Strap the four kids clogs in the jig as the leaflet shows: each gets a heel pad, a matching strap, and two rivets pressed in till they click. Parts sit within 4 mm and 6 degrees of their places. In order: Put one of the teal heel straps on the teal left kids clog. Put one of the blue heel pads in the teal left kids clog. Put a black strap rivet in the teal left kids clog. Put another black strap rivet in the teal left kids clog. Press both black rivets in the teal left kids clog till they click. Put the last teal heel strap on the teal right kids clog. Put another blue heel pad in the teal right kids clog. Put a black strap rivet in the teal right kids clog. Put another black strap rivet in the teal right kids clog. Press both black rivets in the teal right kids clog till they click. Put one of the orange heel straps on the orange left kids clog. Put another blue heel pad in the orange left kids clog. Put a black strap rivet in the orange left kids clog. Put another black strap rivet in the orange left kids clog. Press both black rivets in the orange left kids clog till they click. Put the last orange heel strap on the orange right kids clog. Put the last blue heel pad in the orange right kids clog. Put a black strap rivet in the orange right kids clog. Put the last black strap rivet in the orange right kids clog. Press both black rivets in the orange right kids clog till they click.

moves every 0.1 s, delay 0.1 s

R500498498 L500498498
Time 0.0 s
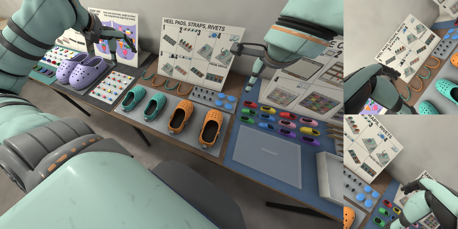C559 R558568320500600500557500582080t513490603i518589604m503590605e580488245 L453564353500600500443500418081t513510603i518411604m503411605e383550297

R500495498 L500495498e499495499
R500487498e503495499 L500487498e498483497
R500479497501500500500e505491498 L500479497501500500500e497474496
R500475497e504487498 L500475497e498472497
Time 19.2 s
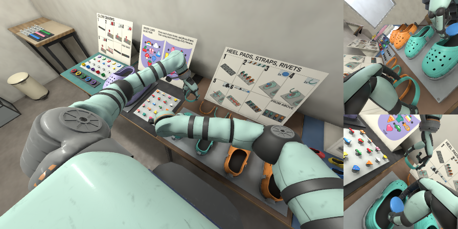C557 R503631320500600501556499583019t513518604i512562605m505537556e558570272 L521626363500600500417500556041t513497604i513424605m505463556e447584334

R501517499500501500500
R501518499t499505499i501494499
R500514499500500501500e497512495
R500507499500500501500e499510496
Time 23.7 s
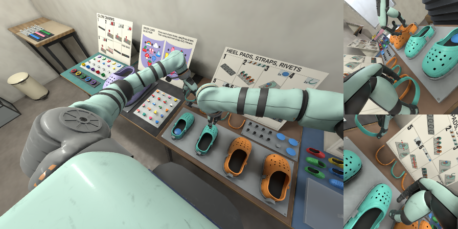C557 R546618313502594465571523566010t513523604i513555605m505537562e586544269 L521626363500600500417500556041t514497604i512425605m505462553e446583334

R551501491496505491500 L490487483
R550501491496505491500t500499501 L484484472t499488500i501512500
R549501491496505491500 L479484462500500500500
R550501491496504491500 L477486455
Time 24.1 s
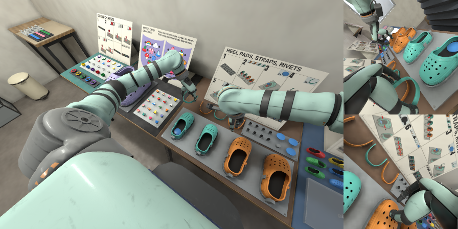C557 R566619310509591460578519560011t513522604i513555605m505537563e592543265 L516621356500600501417499556041t514497604i512425605m505462553e437583332

R551502491496504492500e517506488 L477490453
R551503491497505492500 L478493452499500500500
R550505492497505491500 L478496451e468500482
R549509494496505491500 L479501451499500499500e471503480
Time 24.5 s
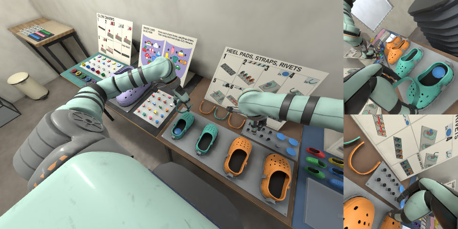C557 R592621306518586453585511552011t513523605i513556605m505537563e602544259 L505617333500600502417499556041t513497604i512425605m505462553e417581325

R546515497496505491500 L482508454e476506479
R535525502497504491500 L490522466500500500500e488516480
R523532506498503492500 L499533480
R511530506499502495500 L502531491
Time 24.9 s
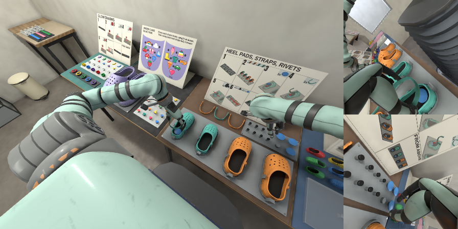C556 R609628306524581446589504545011t513523605i513556605m505537563e601551259 L499622318501600502417500556041t513497604i512425605m505462553e410585318

R504520503 L501521497
R500510500 L500510497
hold
L500498498
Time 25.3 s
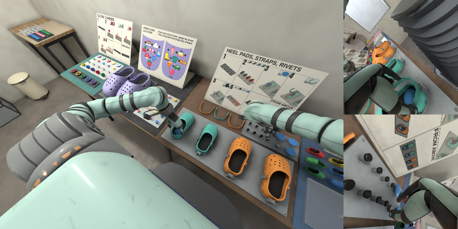C557 R612638307526579445590500544011t513523605i513556605m505537563e597560260 L500633315501600502417500556041t513497604i512425605m505462553e411591313

R500499499500500500500
hold
hold
hold
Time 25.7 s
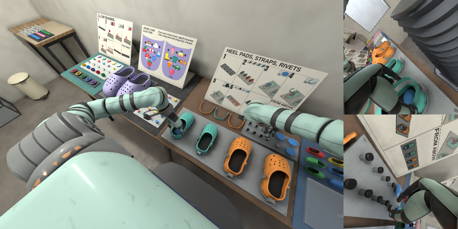C557 R613638307527579445590500544011t513523605i513556605m505537563e597561261 L500633316501600502417500556041t513497604i512425605m505462553e411591313

hold
L501498498
hold
hold
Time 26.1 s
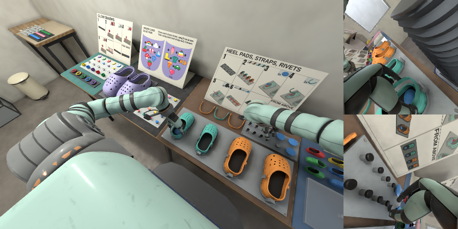C557 R612638307527579445590500544011t513523605i513556605m505537563e597561261 L500633315501600502417500556041t513497604i512425605m505462553e411591313

hold
R500504498 L501501500
R501510498500500499500 L502504501500500499500
R501511499 L501505500
R501509499 L500504500
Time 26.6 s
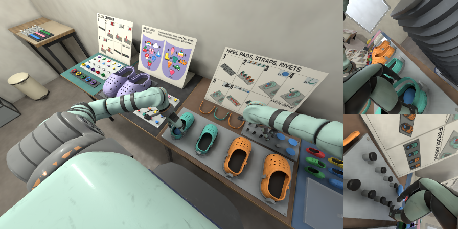C557 R613641307527579445590500544011t513523605i513556605m505537563e595564261 L500634316502600501417501556041t513497604i512425605m505462553e412592313

R500504498 L500502499
R500500498 L501501497
L501502498
L500502499
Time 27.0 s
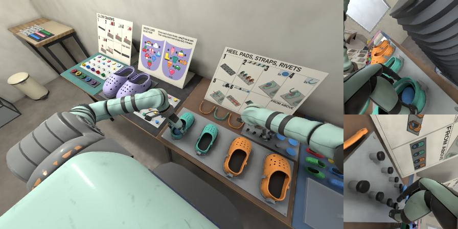C557 R613643307527579445590499544011t513523605i513556605m505537563e594565261 L501636316502600502417501556041t513497604i512425605m505462553e412593312

L500502499
L500501498
L499500498
L499499498
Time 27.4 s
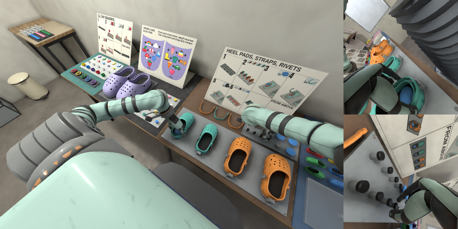C557 R613643307527579445590499544011t513523605i513556605m505537563e594565261 L500637316502600501417501556041t513497604i512425605m505462553e412593311

hold
hold
Rt500504500i500499501 Lt501490500i501509500
Rt500506500i500497501 Lt500497500i500503500
Rt500506500i500496500 Lt500501500i500499500
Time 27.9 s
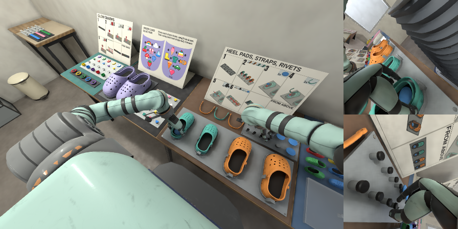C557 R613643307527579445590499544009t513524605i513556605m505537563e594565261 L500638316502600501417501556041t513497604i513425605m505462553e412593311

Rt500506500i500493500 Lt500502500i500499500
Rt500505500i501493500 Lt500502500i500498500
Rt500500499 Lt500502500i500498500
Rt500504498i501496498m500500499 Lt500504500i500496500
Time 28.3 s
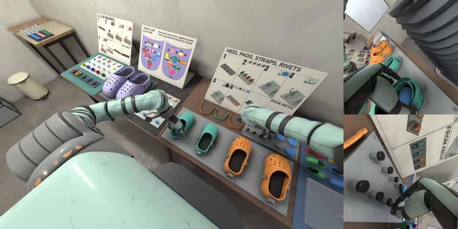C557 R613643307527579445590499544002t513528605i513550607m505537563e595565261 L500638316502600502417501556045t513499604i512422605m505462553e412593312

Rt501508497i501493497m500500497 Li500497500m500501503
Lm500501506
Rt501509498m500500497 Lm500502506
Rt501508498m500500497 L500497498m500501506
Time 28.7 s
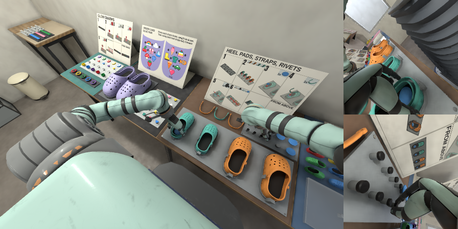C557 R613643307527579445590499544002t513529604i514549605m505537560e594565261 L500637316502600502417501556049t512503604i512419605m505463557e412593311

R500493499 L500491498m500500504
R500487499 L500483499
R500483498m500500497 L500477499
R500483498 L500476499e500490509
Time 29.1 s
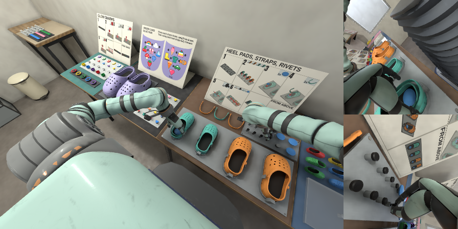C557 R613639307527579445590499544001t513529605i514550606m505537557e596561261 L500631316502600502417501556049t512503604i512419605m505463562e411590314

R500488499 L501484498e501495505
Le502499502
L500498499
hold
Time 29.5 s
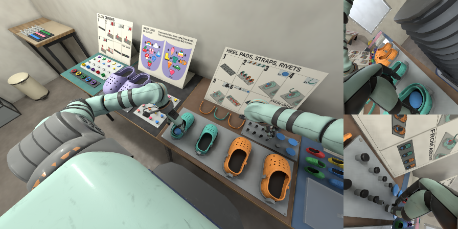C557 R613636307527579445590499544001t513529605i514550606m505537555e597559261 L500628316502600502417501556049t512503604i512419605m505463562e411588315

hold
hold
Le500495504
Le499483512
Le499474516
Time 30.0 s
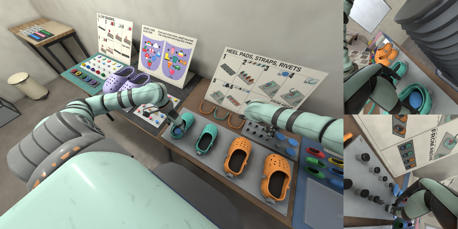C557 R613636307527579445590499544001t513529605i514550606m505537555e597560261 L500628316502600502417501556049t512503604i512419605m505463562e411587316

R501497498500500501500 L500497500t500496500i500503500e500474515
R499489496502500503500 L501490505501500499500t500490500i500509500e500479511
R497479493504499505500 L502483512502501498500t500487500i500512500
R493469487507498509500 L508479523503502497500t500487500i500512500
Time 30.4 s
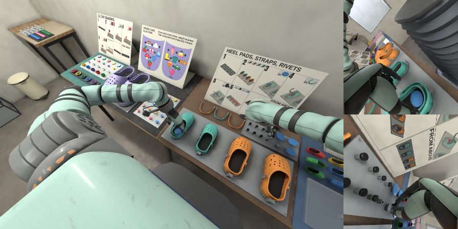C557 R613635307526580446590501544001t513529605i514550606m505537555e599558259 L500626317502600502417501556044t513499604i512422605m505463562e410577322

R487465480509497512500 L515479533505503496500t500488500i500512500
R480470472509497514500 L521484538506503495500t500490500i500512500
R474477467509497515500 L525490540506503495500t500491500i500510500
R470483465509498514500 L528494540506503495500t500493500i500505500
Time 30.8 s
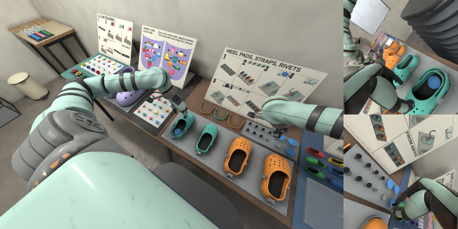C557 R606622299514589458587509549001t513529605i514550606m505537555e612544248 L507618331508599508419502559022t512485604i512437605m505463562e415574327

R467488466509498514500 L531497538506502495500t500498500i500503500
R463492473510497515500 L536498531507502495500t500497500
R461494482510497515500 L542499521507503495500i501505499
R459495494509497515500 L546500506507503494500t500499500i500501500
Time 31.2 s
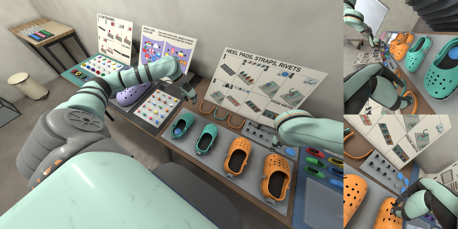C557 R591617286496596473581519555001t513529605i514550606m505537555e620539235 L521617348516597516422503563014t512479604i513443605m505463562e430578333

R458497504509497515500 L548501492508503494500t500498499i500503499
R456498513510497515500 L546502481508503494500t500499500i499499500
R455499520510497514500 L544502473507503495500i500499500
R456499523510497514500 L543502470506503495500e534516493
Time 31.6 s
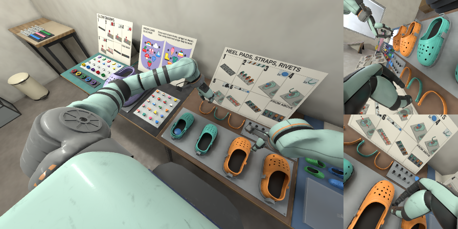C556 R569616289474596488572528564001t513529605i514550606m505537555e619544237 L544618346526593525426502568010t513477604i513445605m505463562e450585334

R456499524510497514500 L542502469505502495500
R456500524511497514500 L542502469505502495500
R456500524511497514500 L543502469506503495500
R456500524511497514500 L543503469506503495500
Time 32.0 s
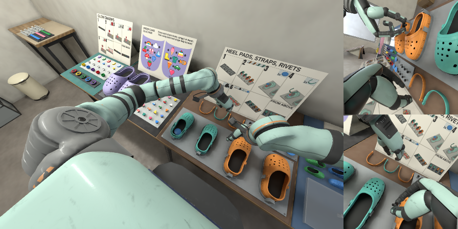C557 R552616299458591498564531570001t513529605i514550606m505537555e615551242 L561619335532590530429502570011t513477604i513444605m505463562e461589331

R456500524511496514500 L542505470505503494500
R457502524511496515500 L542510472505503494500
R458506523511497515500 L540516475506503495500
R462514519511497515500 L533525483506502495500
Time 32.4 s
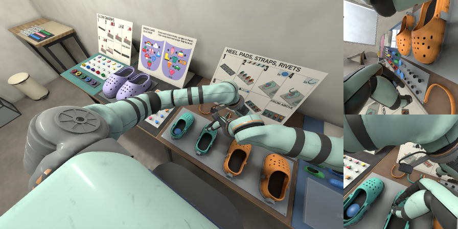C557 R530617312437577509551533579001t513529605i514550606m505537555e606568249 L583624322541584536433501574011t513477604i513444605m505463562e481593322

R469523514511497514500e483544494 L523532491505502495500
R480533506510498512500e486543486 L513528495
R489538500507499509500 L505520497502500498500
R496532498504500505500 L501510497
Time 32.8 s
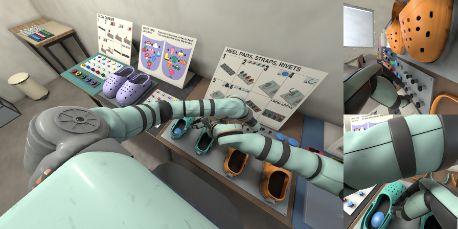C557 R518626317424564515543530585001t513529605i514550606m505537555e601582247 L592635319546580539435500576011t513477604i513444605m505463562e486596317

R498522499
R499511500501500500500
hold
hold
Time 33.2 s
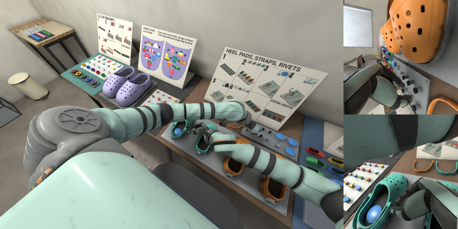C556 R517637317422560517541529586001t513529605i514550606m505537555e598590243 L592638319546579540435500576011t513477604i513444605m505463562e486597315

hold
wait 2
L498499500
hold
hold
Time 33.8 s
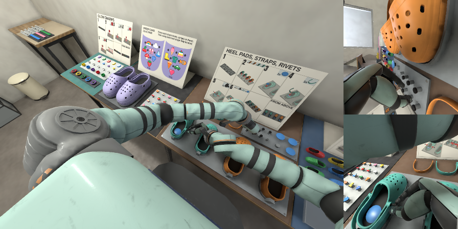C557 R517637317422560517541529586001t513529605i514550606m505537555e598591242 L592638319546579540435500576011t513477604i513444605m505463562e486597315

hold
L500504500
Rt502507498 L500510500
L499511500
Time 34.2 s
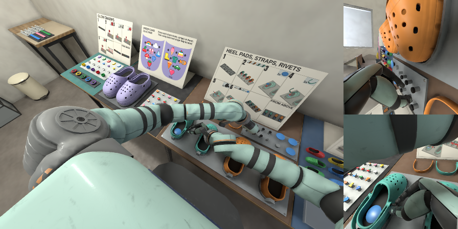C557 R517637317422560517541529586001t513529605i514550606m505537555e598591242 L592640319546579540435500576011t513477604i513444605m505463562e486598315

L499509500
L499504500500501500500
hold
hold
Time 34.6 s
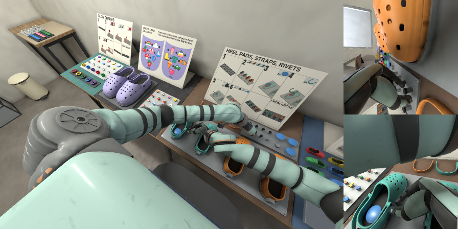C557 R517637317422560517541529586001t514529605i514550606m505537555e598591242 L592643320547579540435500576011t513477604i513444605m505463562e486598314

hold
Lt500495500i500503500
L500498499
Li500504500
Lt500496500i500504500
Lt500496500i500504500
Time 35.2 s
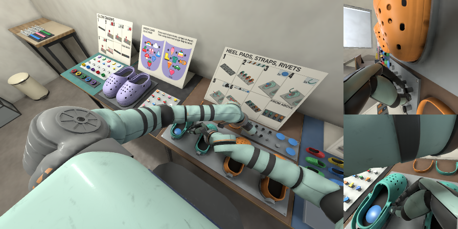C557 R517637317422560517541529586001t514529605i514550606m505537555e598591242 L592643320547579540435500576005t513473604i513447605m505463562e487598314

Lt500496500i500504500
Lt500498499i500502499
Lt501495498i501505498m500500498
L499494499499499500500m500500497
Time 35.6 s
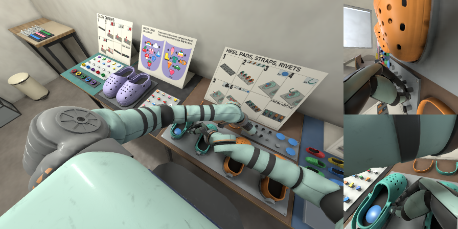C557 R517637317422560517541529586001t514529605i514550606m505537555e598591242 L592643320547579540435500576002t513471605i513449606m505463562e487598314

L498486499t501493498i501506498
Rt500507498 L497477499496496501500i501506499m500500497
L495467499491493502500m500500497
L491465500489491502500
